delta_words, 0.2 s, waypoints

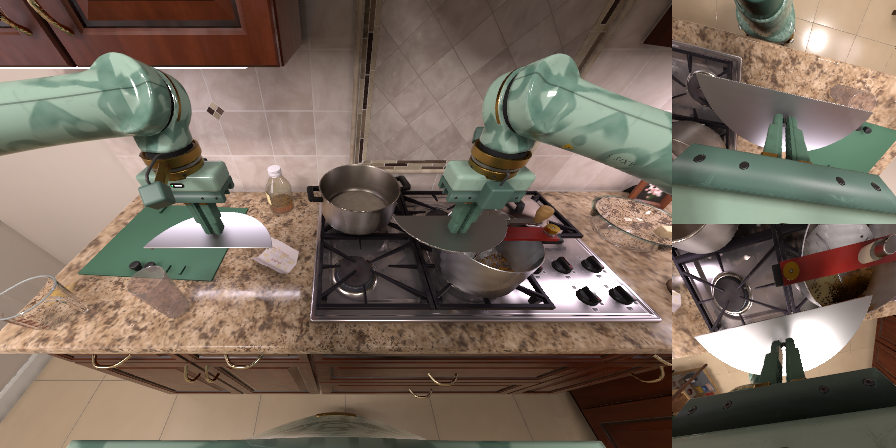R 226 293 290, 0 100 1, 100 0 1, 7. L -224 291 286, 0 100 0, -100 0 0, 7. Base. Head 0 45. Camera 597, 0 71 71, 100 0 0

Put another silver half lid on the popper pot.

R left 1 away 1 tipaway 0 close 7 L left 1 away 1 close 7 B499448500
